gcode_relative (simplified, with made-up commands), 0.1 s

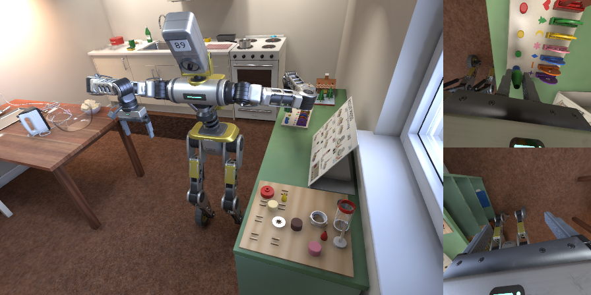R 372 -155 306, 0 0 -100, 0 -100 0, 110. L -311 402 103, 1 0 -100, 21 98 0, 23. Base. Camera 1067 510 831, -75 -31 -59, -32 94 -10

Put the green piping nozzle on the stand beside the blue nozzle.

T2 G91 G1 X-5.9 Y-1.4 Z-8.4 A-0.4 B0.2 C-1.1 S19.9
